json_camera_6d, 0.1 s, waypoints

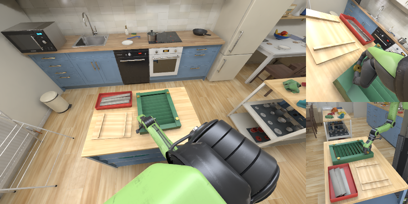R -93 183 828, 0 62 79, -52 -67 52, 9, tips 16 31 107, 20 64 109, 7 45 69, -10 42 63. Base. Head -35 52. Camera 818, 0 -62 -79
{"arm": {"position": [-0.093, 0.183, 0.828], "rotation": [-0.853, 0.411, -0.323, -0.523, -0.672, 0.525], "gripper": 0.009, "thumb": [0.016, 0.031, 0.107], "index": [0.020, 0.064, 0.109], "middle": [0.007, 0.045, 0.069], "ring": [-0.010, 0.042, 0.063]}, "base": [0.000, 0.000, 0.000], "head": [-0.609, 0.906]}

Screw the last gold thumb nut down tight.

{"arm": {"position": [-0.093, 0.183, 0.829], "rotation": [-0.853, 0.411, -0.323, -0.522, -0.671, 0.526], "gripper": 0.012, "thumb": [0.018, 0.028, 0.107], "index": [0.018, 0.067, 0.108], "middle": [0.007, 0.045, 0.069], "ring": [-0.010, 0.042, 0.063]}, "base": [0.000, 0.000, 0.001], "head": [-0.608, 0.906]}
